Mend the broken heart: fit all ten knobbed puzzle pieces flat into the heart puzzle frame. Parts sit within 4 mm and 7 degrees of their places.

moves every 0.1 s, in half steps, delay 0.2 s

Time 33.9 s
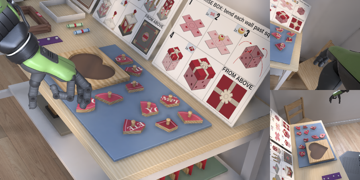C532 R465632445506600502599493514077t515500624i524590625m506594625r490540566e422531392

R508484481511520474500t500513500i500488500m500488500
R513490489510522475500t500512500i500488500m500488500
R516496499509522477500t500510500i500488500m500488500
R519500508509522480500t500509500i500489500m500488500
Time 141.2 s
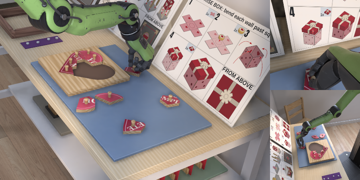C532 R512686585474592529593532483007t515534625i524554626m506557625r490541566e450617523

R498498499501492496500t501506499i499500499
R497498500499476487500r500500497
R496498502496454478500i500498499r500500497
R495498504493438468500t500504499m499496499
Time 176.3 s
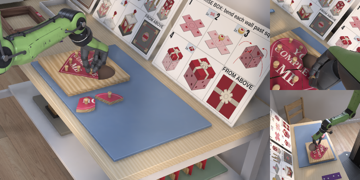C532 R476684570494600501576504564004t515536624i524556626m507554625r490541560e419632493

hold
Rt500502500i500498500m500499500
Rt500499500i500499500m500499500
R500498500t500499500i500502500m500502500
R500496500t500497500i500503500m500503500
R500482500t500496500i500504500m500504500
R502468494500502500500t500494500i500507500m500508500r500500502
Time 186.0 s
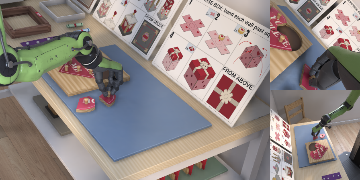C532 R491686542514599493574495567005t515537625i524557625m506556626r490540565e427626468

R504496498514548522500t500504499i499497500r500501498
R506498499516560526500
R506498499515564528500
R504500498513566526500
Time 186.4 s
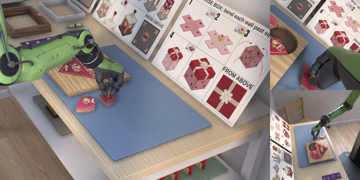C532 R491686542501600499589500546004t516537625i524558626m507556626r490541561e429626470

R504498498509560521500
R502500497505550518500
R501500498502540514500
R501502498500530510500t500504499i500499499m500499500r500500499
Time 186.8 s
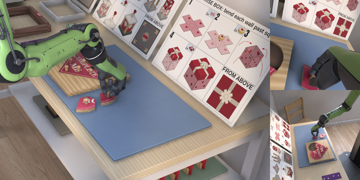C532 R491686542486598511599514504004t515537625i524557626m506556625r490541561e431627475

Rt500501500r500500499
R500500500t500499500i500501500m500501500r500500501
R500498500500496500500t500498500i500502501m500502500r500500501
R500498500500490497500t500497500i500504501m500504500
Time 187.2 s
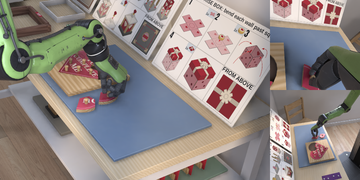C532 R491686542482597515597520487005t515536625i524557625m507556626r490541561e432627477

R500500500499474492500t500496500i500505500m500505500
R499500502498458486500i500503500r500499502
R496502502495446479500t500498499i500501499r500499503
R496502502492438477500t500500499r500499503
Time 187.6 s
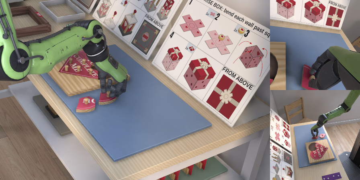C532 R491686542484598512599516499014t515532625i524562626m507561625r490541562e431627475

R496502502491444479500r500500502
R496500502491456481500
R496500502495474489500r500500501
hold
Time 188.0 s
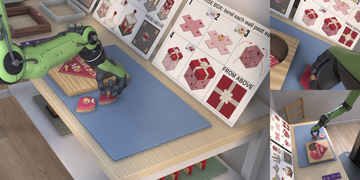C532 R491686542498600501591501541015t515532624i524562625m507562626r490540565e429626470

hold
R500500500500500500500
hold
R500500500500498500500
R499500502498490496500
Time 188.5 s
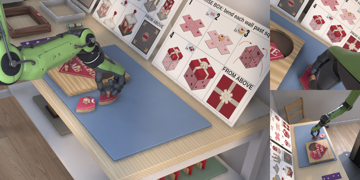C532 R491686542500600500589500545015t515532624i524562625m507562626r490540566e428626470

R498500503496484492500
R498500503496486495500
hold
hold
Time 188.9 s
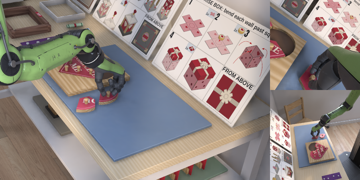C532 R491686542504600498585498552015t515532624i524562625m507562626r490540566e428626469

Rt500504500i500496500m500495500
Ri500495500
Rt500504500i500495500m500494500
Rt500504500i500495500m500494500
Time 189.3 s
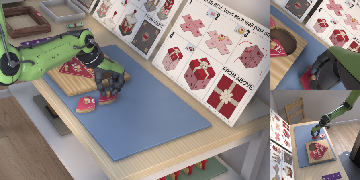C532 R491686542504600498585498552011t515534624i524560625m507559626r490540566e428626469

Rt500499500i500495500m500499499
Rt500502499i499499499m500498498
R498500499500502500500t500505498i499499499r500500498
R498500499502510504500r500500497
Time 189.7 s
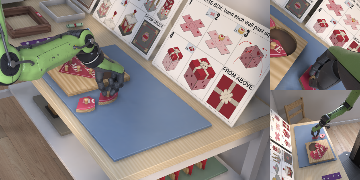C532 R491686542504600498585498552006t515534625i524555626m507555625r490540566e428626469

R500500500504516508500t501505499r500500497
R502500501504512505500r500501498
Rr500501498
Ri500498499
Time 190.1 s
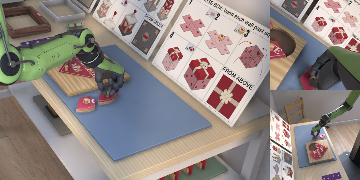C532 R491686542500600500589500546005t515536624i524556625m507555625r490540563e428626470

hold
R498496499500502500500
R498474499500504500500
R499450504500506500500
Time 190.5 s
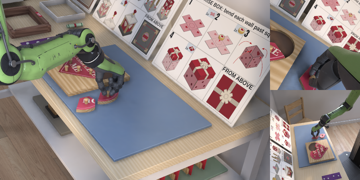C532 R491686542500600500589500545005t515536624i524557625m507555625r490541561e428626470

R500442532500502500500
R500446559500496500500
R499468575500488500500
R497488577500484500500
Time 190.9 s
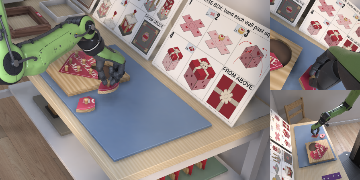C532 R491675548500600500590500544005t515536624i524557625m507555625r490541561e430627474

R498500565500484500500
R498500548500488500500
R499500526
hold
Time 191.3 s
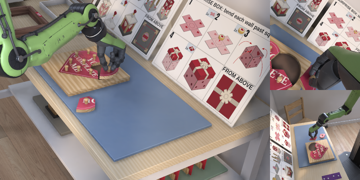C532 R490674561500600500585500553005t515536624i524557625m507555625r490541561e429630486

hold
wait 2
R496500517500494500500
R493500534500490500500
R492508546500488500500
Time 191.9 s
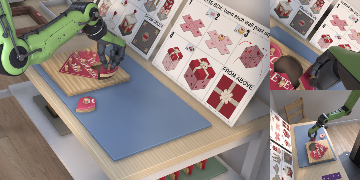C532 R490674564500600500583500555005t515536624i524557625m507555625r490541561e429630488

R493518544500486500500
R494528530500490500500
R496530512500494500500t499504498i499497499m500499500
R498528503
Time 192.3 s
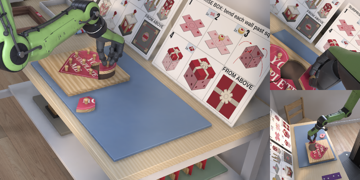C532 R489677572500600500579500562005t515536624i524557625m507555625r490541561e428631496

R499522502
R500516500
R498510499
R500508497
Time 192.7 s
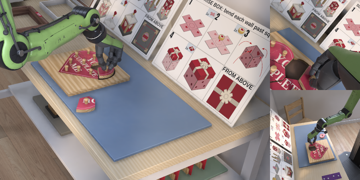C532 R488682572500600500578500563005t514536623i524556625m507556625r490541561e427631497

Rt501504500m499497500
R501508498500500500500
hold
hold
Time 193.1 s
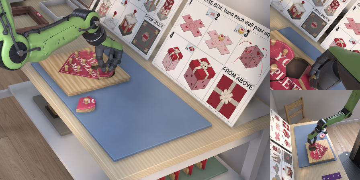C532 R488683572500600500578500563005t514536624i524556625m506555626r490541561e427631497

hold
R501484498
R501464498500502500500
R500456500
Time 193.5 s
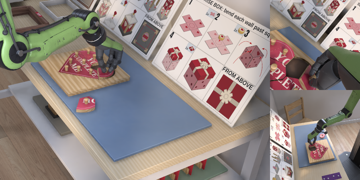C532 R488682572500600500578500563004t514536624i524556625m506555626r490541561e427631496

R497468500500502500500
R499492502500500500500
R499512502
R499516502t502505499
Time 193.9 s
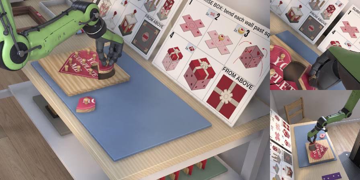C532 R488676572500600500578500562004t514536624i524556625m506555626r490541561e428631496

hold
hold
hold
R503498500500502500500
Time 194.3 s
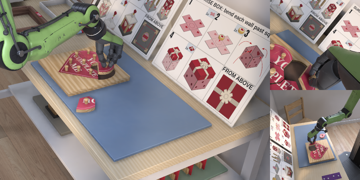C532 R488678572500600500578500562004t515536625i524556625m506555626r490541561e427631496

R504498498502504501500
R505498496502506501500
R505498496502506501500
R504500498502504501500
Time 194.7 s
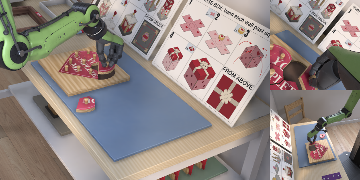C532 R489678572500600501579500561004t515536625i524556625m506555626r490541561e428631496

R502506501
R500520500500498500500
R499530502498496499500
R497528500
